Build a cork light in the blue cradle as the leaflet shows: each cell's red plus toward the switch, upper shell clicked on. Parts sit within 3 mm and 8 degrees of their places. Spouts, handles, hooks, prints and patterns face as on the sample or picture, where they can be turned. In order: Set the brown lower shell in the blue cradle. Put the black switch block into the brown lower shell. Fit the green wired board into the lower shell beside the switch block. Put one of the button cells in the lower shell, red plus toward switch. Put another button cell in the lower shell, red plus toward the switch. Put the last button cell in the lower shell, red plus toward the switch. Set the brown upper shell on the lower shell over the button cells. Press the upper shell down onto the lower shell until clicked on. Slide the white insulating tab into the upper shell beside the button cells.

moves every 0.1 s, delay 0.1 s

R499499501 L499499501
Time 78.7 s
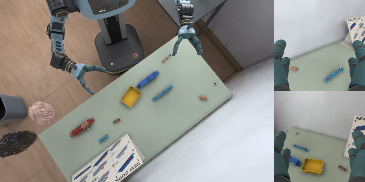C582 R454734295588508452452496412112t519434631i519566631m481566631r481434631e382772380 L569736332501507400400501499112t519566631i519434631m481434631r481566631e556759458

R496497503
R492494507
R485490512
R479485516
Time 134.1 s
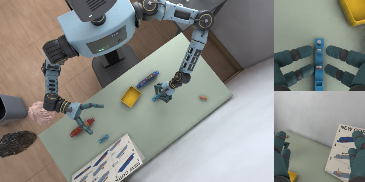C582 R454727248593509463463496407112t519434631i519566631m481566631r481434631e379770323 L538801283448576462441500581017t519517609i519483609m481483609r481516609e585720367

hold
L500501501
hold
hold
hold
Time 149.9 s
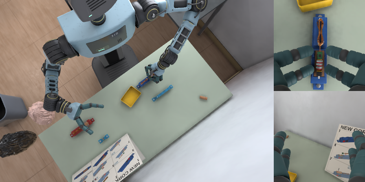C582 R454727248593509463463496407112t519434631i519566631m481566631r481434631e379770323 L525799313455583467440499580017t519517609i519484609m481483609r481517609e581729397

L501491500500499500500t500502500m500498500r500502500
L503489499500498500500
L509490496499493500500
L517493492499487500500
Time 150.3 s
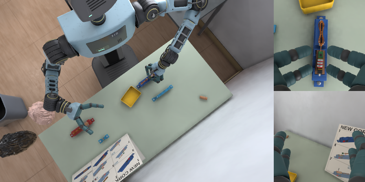C582 R454727248593508463463496407112t519434631i519566631m481566631r481434631e379770323 L526796313456583466439499579022t519519609i519481609m481481609r481519609e581727397

L528496487500479500500
L538498482500473500500
L545499479500469500500
L548500478500466500500
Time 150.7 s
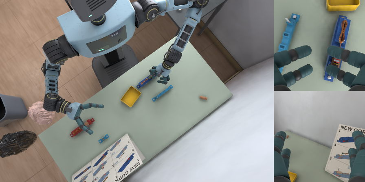C582 R454727248593508463463496407112t519434631i519566631m481566631r481434631e379770323 L539795306468583454417499556022t519519609i519481609m481481609r481519609e582723399

L550500479500465499500
L551500479499464499500
L551499479499464499500
L551499480499464499500
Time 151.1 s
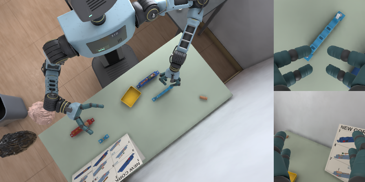C582 R454727248593509463463496407112t519434631i519566631m481566631r481434631e379770323 L555795299487583446402499521022t519519609i519481609m481481609r481519609e582723398

L551499480500464499500
L551500481500464499500
L551499481500464499500
L551499482500464499500
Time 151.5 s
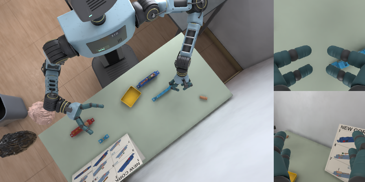C582 R454727248593509463463496407112t519434631i519566631m481566631r481434631e379770323 L577795291514583447404499473022t519519609i519481609m481481609r481519609e581731394

L550499483500464499500
L550500484500464499500
L549500484500463499500
L549500485500463499500
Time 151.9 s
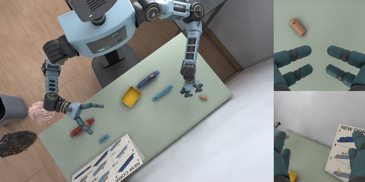C582 R454727248593509463463496407112t519434631i519566631m481566631r481434631e379770323 L595795285536583458425499434022t519519609i519481609m481481609r481519609e579740384

L548499485500464499500
L546500486500466498500
L539502488500470498500
L531504490500475499500e493501460
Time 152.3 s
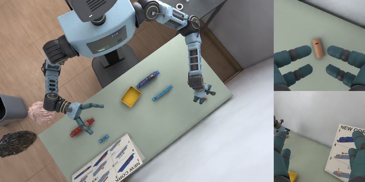C582 R454727248593509463463496407112t519434631i519566631m481566631r481434631e379770323 L613795280550583476458499409022t519519609i519481609m481481609r481519609e576746369

L521508494501482499500e495497470
L512511497501489499500e497497480
L505511499e498498489
L502509500e500498495
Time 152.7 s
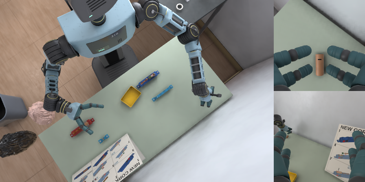C582 R454727248593509463463496407112t519434631i519566631m481566631r481434631e379770323 L619799278554583486474500403022t519519609i519481609m481481609r481519609e574745361

hold
hold
hold
hold
L499505500
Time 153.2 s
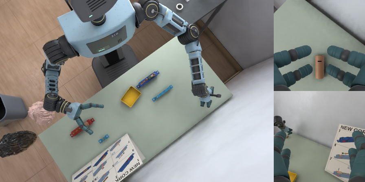C582 R454727248593509463463496407112t519434631i519566631m481566631r481434631e379770323 L619800278554583486474500403022t519519609i519481609m481481609r481519609e574744360

L499510500
L499514500
L499513500e498501497
L499510501e500498497
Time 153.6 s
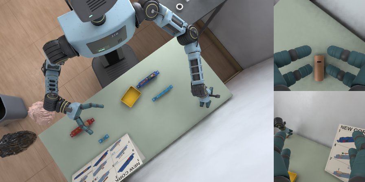C582 R454727248593509463463496407112t519434631i519566631m481566631r481434631e379770323 L619804278554583486474501403022t519519609i519481609m481481609r481519609e574745360

L499506501e501497498
L500503501e501498499
Le501498498
hold
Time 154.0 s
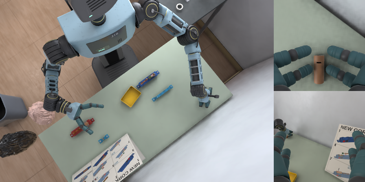C582 R454727248593509463463496407112t519434631i519566631m481566631r481434631e379770323 L619807278554583486474501403022t519519609i519481609m481481609r481519609e574745359

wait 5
L499499501
hold
hold
hold
L499499500t500495500i500505500m500505500r500495500
hold
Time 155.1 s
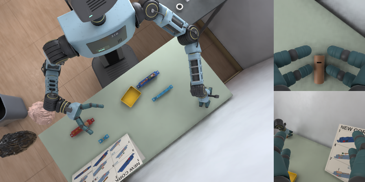C582 R454727248593508463463496407112t519434631i519566631m481566631r481434631e379770323 L619807278554583486474501403022t519519609i519481609m481481609r481519609e574744359

Lt500495500i500505500m500505500r500495500
Lt500495500i500505500m500505500r500495500
Lt500495500i500505500m500505500r500495500
Lt500495500i500505500m500505500r500495500
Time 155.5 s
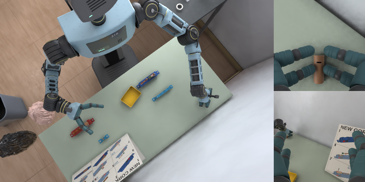C582 R454727248593509463463496407112t519434631i519566631m481566631r481434631e379770323 L619807278554583486474501403009t519512609i519487609m481487609r481513609e574744359

Lt500495500i500505500m500500499r500501500
Lt500495500i500505500m500500499r500500499
Lt500496500i500505500
Lt500500499i500501499m500503499r500497498
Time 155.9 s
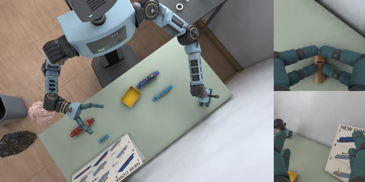C582 R454727248593508463463496407112t519434631i519566631m481566631r481434631e379770323 L619807278554583486474501403000t519507609i519492609m481488609r481513610e574744359

Lt500500498i500501498m500504498r500496498
hold
Li500502498m500504498r500496498
Li500501499m500503498
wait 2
L500496501
L499492501
L497486503499499500500
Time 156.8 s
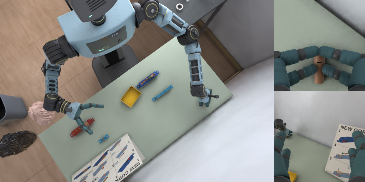C582 R454727248593509463463496407112t519434631i519566631m481566631r481434631e379770323 L619806278554583486474501403000t519507608i519493608m481488609r481512609e574744359

L492482504499498500500
L482478509500495500500
L471476514500491500500
L459477520501487500500
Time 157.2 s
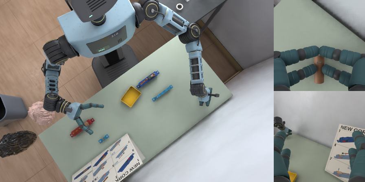C582 R454727248593508463463496407112t519434631i519566631m481566631r481434631e379770323 L616801279554583487477500403000t519507608i519493608m481488609r481512609e576743361

L450479524500485500500
L443484527501483500500e504495504
L441489528501482500500e505490499
L440495529501482501500e505487493
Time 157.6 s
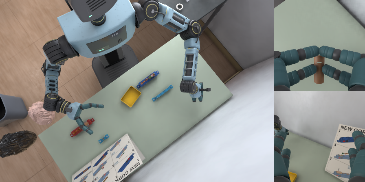C582 R454727248593508463463496407112t519434631i519566631m481566631r481434631e379770323 L597793288556583497496499400000t519507608i519493608m481488609r481512609e578741365

L440498529501482501500e503489489
L440500529501481501500e501491485
L440500529501481501500e498493481
L440500529501481501500e496494478
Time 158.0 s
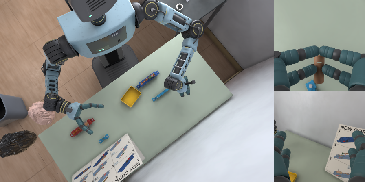C582 R454727248593508463463496407112t519434631i519566631m481566631r481434631e379770323 L576792299555583509517499402000t519507608i519493608m481488609r481512609e578737361

L439500529501482501500e495493475
L439500529500482500500e494490471
L440499528499483500500e493486468
L442499527499483500500e490487467
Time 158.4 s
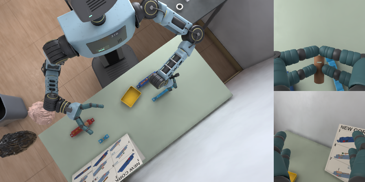C582 R454727248593508463463496407112t519434631i519566631m481566631r481434631e379770323 L557792308552583519536498407000t519507608i519493608m481488609r481512609e577735355

L447499526501484501500e487492469
L456500522502486502500e487496475
L467502516503489502500e489498480
L480505510503493501500e493497486
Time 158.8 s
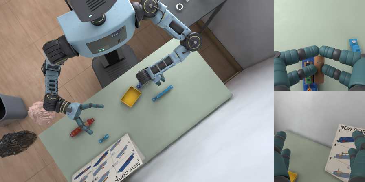C582 R454727248593508463463496407112t519434631i519566631m481566631r481434631e379770323 L538792317548583527552498415000t519507608i519493608m481488609r481512609e573732344

L490507505502496501500e495497490
L496508503e498495494
L499507502e499495496
hold
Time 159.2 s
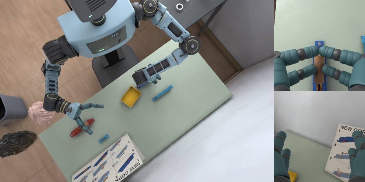C582 R454727248593508463463496407112t519434631i519566631m481566631r481434631e379770323 L533794319545583532558500418000t519507608i519493608m481488609r481512609e571731340

hold
hold
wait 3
L500501501
hold
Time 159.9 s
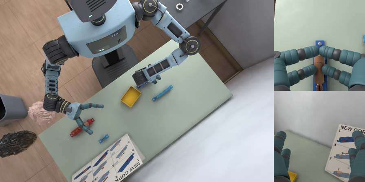C582 R454727248593508463463496407112t519434631i519566631m481566631r481434631e379770323 L533795319545583532558500418000t519507608i519493608m481488609r481512609e571730340

hold
hold
L500501500500499500500
L501502500e499496497
L501503500e499493495
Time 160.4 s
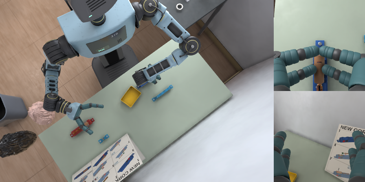C582 R454727248593508463463496407112t519434631i519566631m481566631r481434631e379770323 L533796319545583533558501419000t519507608i519493608m481488609r481512609e571730340

L500504500e499493495
L500504501e499493495
L500504501e499493496
L500504501e499494496
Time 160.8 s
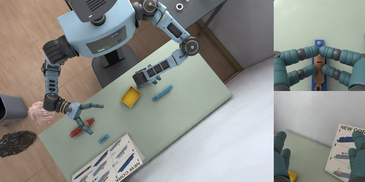C582 R454727248593508463463496407112t519434631i519566631m481566631r481434631e379770323 L533797319545583533558501419000t519507608i519493608m481488609r481512609e571728338

L500504501e498494495
L500505501e498494495
L501505501e499494496
L501505501e498498497
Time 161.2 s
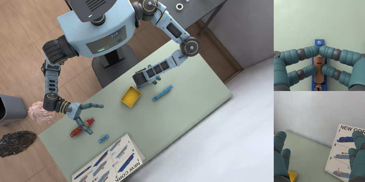C582 R454727248593508463463496407112t519434631i519566631m481566631r481434631e379770323 L533798319545583533559500419000t519507608i519493608m481487609r481512609e570726337

Lm500504499e499499498
hold
hold
hold
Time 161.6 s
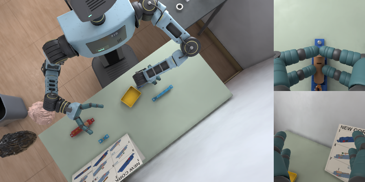C582 R454727248593508463463496407112t519434631i519566631m481566631r481434631e379770323 L533798319544584532559500419000t519507608i519493608m481487608r481512608e570724336

L501500502t500501500i500500499m500503499r500497499
L501498502t500505501i500495500m500499500r500501500e499495497
L501498502t500510501i500491501m500496501r500504501
Lt500510501i500490501m500495501r500506501
Lm500495501r500506501
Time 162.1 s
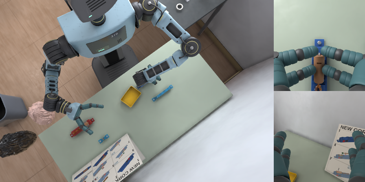C582 R454727248593508463463497407112t519434631i519566631m481566631r481434631e379771322 L533798319544583533558501419006t519511609i519489608m481486608r481513608e570723335

L500499501r500503500
hold
Lt500495500i500505500m500505500r500495500
L500497501i500505500e499495498
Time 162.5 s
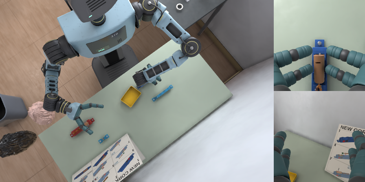C582 R454727248593508463463496407112t519434631i519566631m481566631r481434631e379771322 L533798319545583533559501419018t519517609i519483609m481482609r481517609e570723335

L500494501500501499500t500495500i500505500r500495500e499490496
L500492501t500495500i500505500m500505500r500495500e498489495
L499492501t500495500i500505500m500505500r500495500e499489496
Lt500495500i500505500m500505500r500495500e499492497
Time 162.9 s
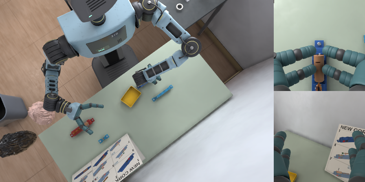C582 R454727248593508463463496407112t519434631i519566631m481566631r481434631e379770323 L533796319546583533558500418005t519510609i519489609m481489609r481511609e570719334

Lt500495500i500505500m500505500r500495500
L500500501t500495500i500505500m500505500r500495500
L500501501t500498498i500502498m500503498r500498498
L500503501t500497497i500505497m500505497r500496497
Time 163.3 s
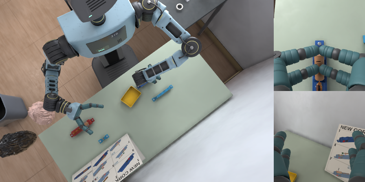C582 R454727248593508463463496407112t519434631i519566631m481566631r481434631e379770323 L533795319546583533558500418000t519506610i519493610m481493610r481507609e569718333

L500505501t500498498i500504498m500503498r500497498
L500506501
L500508501
L501510501i500502498
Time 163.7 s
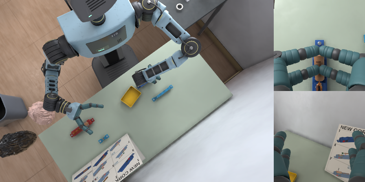C582 R454727248593508463463496407112t519434631i519566631m481566631r481434631e379770323 L533796319546583532558500418000t519506609i519494609m481494608r481507608e569719333

L501513501t500498499r500498500
L502514502m500501501
L501515503t500499499
L502514504m500498504
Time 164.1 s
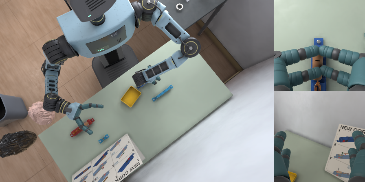C582 R454727248593508463463497407112t519434631i519566631m481566631r481434631e379770323 L532798318545584532558500419000t519506609i519493609m481497602r481508607e569720333

hold
L502511504m500496509
Li500502499
Lm500497510
hold
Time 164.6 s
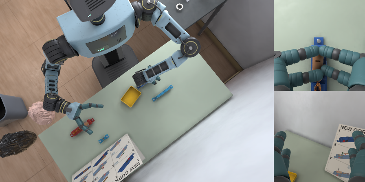C582 R454727248593508463463496407112t519434631i519566631m481566631r481434631e379770323 L532799318544584531558500418000t519506609i519493609m481499598r481510609e569720334

Lt500499499i500501498r500494498
hold
hold
L502511504
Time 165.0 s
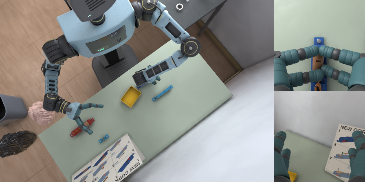C582 R454727248593508463463496407112t519434631i519566631m481566631r481434631e379770323 L532799318544584531558500418000t519506609i519493609m481499598r481510609e569720334

Li500502499
L502511504
hold
hold
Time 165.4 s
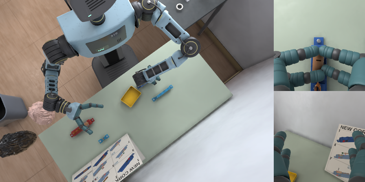C582 R454727248593508463463496407112t519434631i519566631m481566631r481434631e379770323 L532799318544584531558500419000t519506609i519493608m481501597r481510609e569720334

L502512504
L501514504
L501516504
L502516504
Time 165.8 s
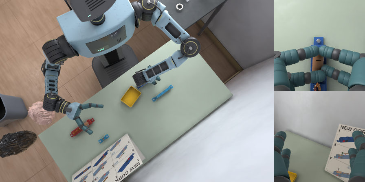C582 R454727248593508463463496407112t519434631i519566631m481566631r481434631e379770323 L532800318544584531558499419000t519506609i519493608m481503596r481510609e569721334

L502515505
hold
hold
L501501500500500500500t500500499i500501499
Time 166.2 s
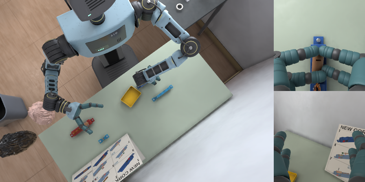C582 R454727248593508463463496407112t519434631i519566631m481566631r481434631e379770323 L532800318544585530558499419000t519506609i519493608m481503596r481510609e569721334

Lt500501500i500500499m500491513r500495499
Lt500503500i500498500m500490512r500497499
Lt500503501i500497501m500490512r500498499
Li500498501m500489512
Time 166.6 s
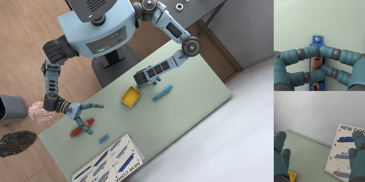C582 R454727248593508463463497407112t519434631i519566631m481566631r481434631e379770322 L533800317542586529558499419000t519508609i519492608m481501598r481510611e570720334

Lt500501500m500488514
Lm500486515r500498498
Li500501500m500484516
Lt500499500m500482516
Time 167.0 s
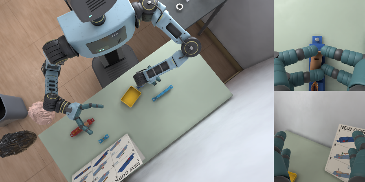C582 R454727248593508463463496407112t519434631i519566631m481566631r481434631e379770323 L532799317543585530558499419003t519509609i519490609m481500600r481510611e570720334

Lm500480517
L501504504i500501500m500478518
Lm500476519
L501504504m500475519
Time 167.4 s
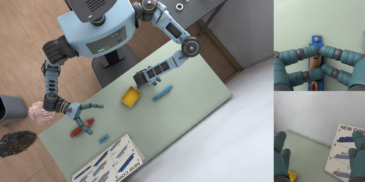C582 R454727248593508463463497407112t519434631i519566631m481566631r481434631e379770323 L532799317543585530559499419001t519508609i519491609m481498601r481510611e570720334

L501504503m500473519
L501503502m500472518
L501502501m500472517
L502501501
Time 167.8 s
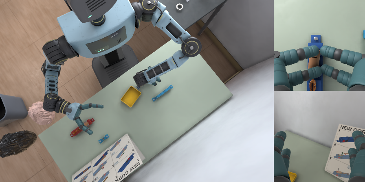C582 R454727248593508463463497407112t519434631i519566631m481566631r481434631e379770323 L532798316542586530559499419000t519508609i519492609m481496605r481509610e570720334

L501501501m500473515
L501500501
L501499502
L500498502
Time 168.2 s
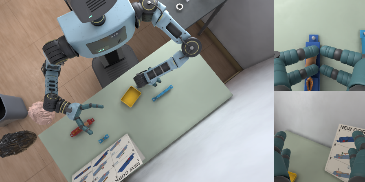C582 R454727248593508463463497407112t519434631i519566631m481566631r481434631e379770323 L533797314542585530559499419000t519508609i519492609m481490610r481508609e570719334

L500497503m500480509
L500497504m500483507
Lm500488506
Lm500494503
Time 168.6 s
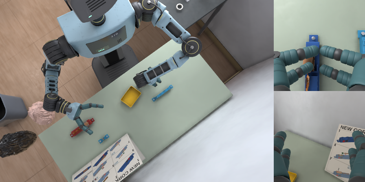C582 R454727248593508463463496407112t519434631i519566631m481566631r481434631e379770323 L533795314543585530559499419000t519508609i519492609m481480616r481508609e570718334

Lm500499502
Lm500502500
Lm500505499
Lm500507498
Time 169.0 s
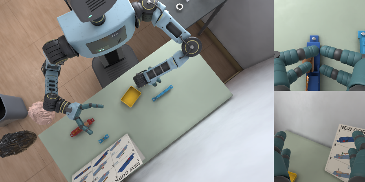C582 R454727248593508463463496407112t519434631i519566631m481566631r481434631e379770323 L533795315543585530558499419000t519508609i519492609m481479617r481508609e569718334

Lm500508496
Lm500508494
Lm500507494
Lt500502500i500497500m500502496r500503500
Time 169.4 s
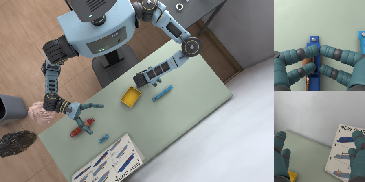C582 R454727248593508463463496407112t519434631i519566631m481566631r481434631e379770323 L533796315544585530558499419000t519508609i519492609m481488612r481508609e569718333

L501500503498500503500t500514500i500485500m500488498r500514500
L503500507496500506500t500517501i500483501m500484500r500517501
L505500511493500511500
L507500516490500515500
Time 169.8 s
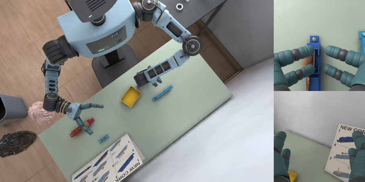C582 R454727248593508463463496407112t519434631i519566631m481566631r481434631e379770323 L533796316540588528558499419026t519522610i519479610m481479610r481520610e573717338

L506500516489500516500t500502500
L505499514491500513500
L503499509494500509500
hold
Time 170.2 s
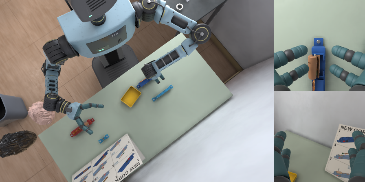C582 R454727248593508463463496407112t519434631i519566631m481566631r481434631e379770323 L535796321523596517558500419035t519525610i519475610m481474610r481525610e581716353

hold
hold
hold
hold
